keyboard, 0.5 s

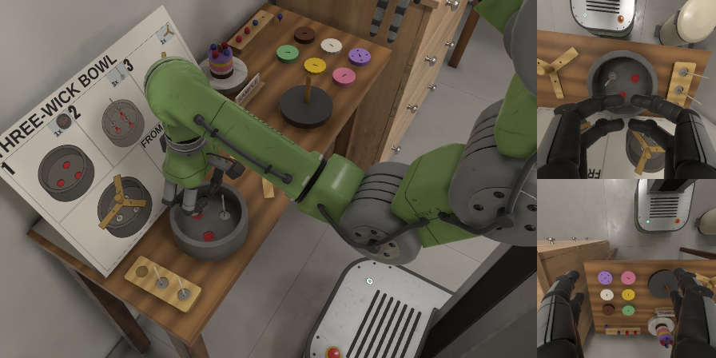R 271 577 819, 0 100 0, -51 0 -86, 126, tips 18 -74 147, 18 74 147, -18 74 147, -18 -74 147. L -111 675 435, 0 100 1, -45 1 -89, 6, tips 18 12 131, 18 -11 131, -18 -10 131, -18 10 131. Base. Camera 793, 1 82 57, 100 -1 0

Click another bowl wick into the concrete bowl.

R> a1 L> a65 f1 s84 q6 z9 middle 0 -1 0 ring 0 1 0
